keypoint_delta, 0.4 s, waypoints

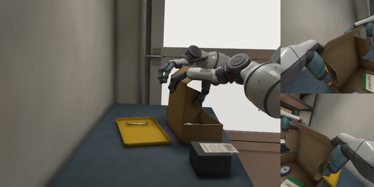R 158 244 1315, -23 85 -48, -74 -47 -49, 90, tips 20 2 153, 30 113 155, 6 113 154. L 189 246 1089, -35 85 40, 84 47 -26, 90, tips 20 -3 153, 30 -113 155, 6 -113 155. Base. Camera 455, 0 22 98, 100 -2 0

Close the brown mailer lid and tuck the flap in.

R535513489471501503509487486t503501500i500499500m500500500 L530513518474503488500483519t503500501i500500500m500500500 B500500500
